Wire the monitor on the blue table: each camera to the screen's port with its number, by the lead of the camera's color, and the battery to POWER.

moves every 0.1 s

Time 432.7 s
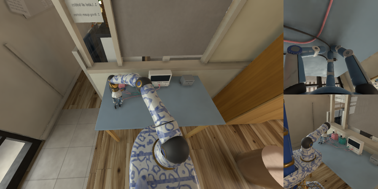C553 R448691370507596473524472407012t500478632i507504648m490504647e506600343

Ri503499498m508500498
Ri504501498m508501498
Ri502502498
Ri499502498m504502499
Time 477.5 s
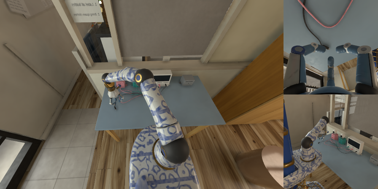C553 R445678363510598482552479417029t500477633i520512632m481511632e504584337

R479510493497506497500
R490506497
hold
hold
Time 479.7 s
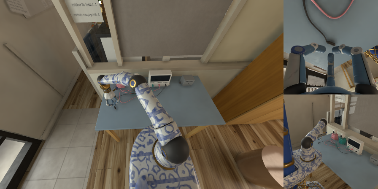C553 R439681361512597478547475415015t500477633i510506637m490506637e498591337

Ri501501504m498501504
Ri503502505m497502505
Ri504502505m496502505
Ri504502505m496502505
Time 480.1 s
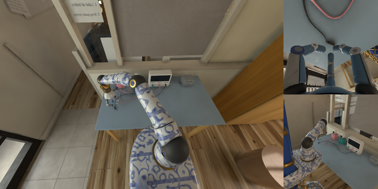C553 R439681361512597478547475415020t500477633i514508642m486508642e498591337

Ri504502504m496502504
Ri504502504m496502504
R500501500
R499506502500501500500
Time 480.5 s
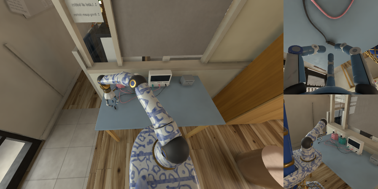C553 R439681361512597478547475415027t500477633i518510647m482510647e498591338

R497512503
R496518504501501500500
R497521504501501500500
R498517503
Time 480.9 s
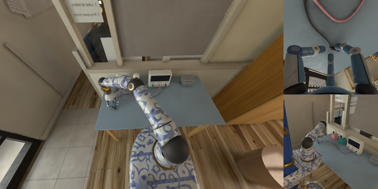C553 R437689363512597478545475414027t500477633i518510647m482511647e495598338

R499510501
R500504500
hold
hold
hold
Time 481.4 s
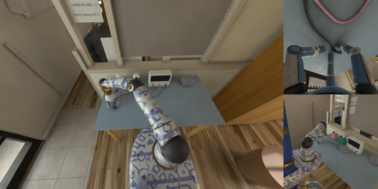C553 R437691363511597479545476414027t500477633i518510647m482511647e495600338

R500500500
hold
R500501500
hold
R500501500
R500501500
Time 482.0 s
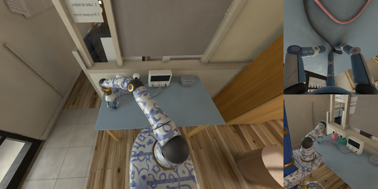C553 R437692363511597479545476414027t500477633i518510647m482511647e495600338

R500502500
hold
R500500500m500499500
Ri500501500m500499499
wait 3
Rm500501501
hold
R500499500i501500500
hold
Ri500499500
hold
hold
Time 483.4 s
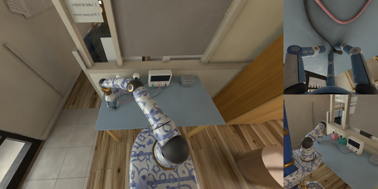C553 R437692363511597479545476414027t500477633i518510647m482511647e495600338

Ri492496500m508495500
hold
Ri491495500m509495500
R501500500m508494500
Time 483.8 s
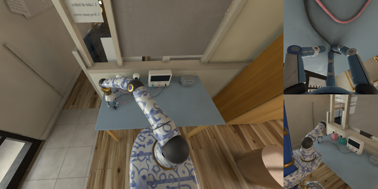C553 R437691363511597479545476414016t500477633i511506647m489507647e494600338

Rm508494500
Rm509493498
Rm509493496
Ri497500499m507494495
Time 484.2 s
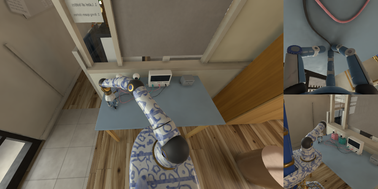C553 R437691363511597479545476414012t500477633i511504648m494503648e495600338

Ri495500498m500498497
Ri492501496m495502499
Ri490501496m492505500
Ri490501496m493507500
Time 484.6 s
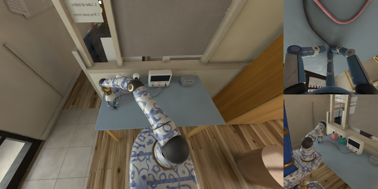C553 R437691363511597479545476414014t500477633i506506646m488505647e495600338

Rm496507500
Ri497498499m502506500
Ri503496501m509502500
Ri509494502m511499499
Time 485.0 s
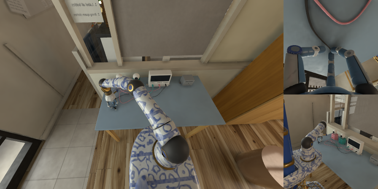C553 R437691363511597479545476414015t500477633i505506646m488509647e495600338

hold
hold
Ri499502500
Ri496505500
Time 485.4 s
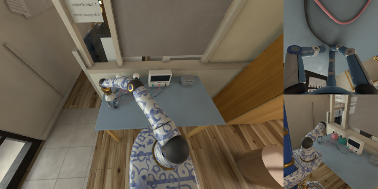C553 R437691363511597479545476414013t500477633i510503647m494508646e495600338

Ri494507500
Rt500489505i490496486m506492486
Rt500488503
hold
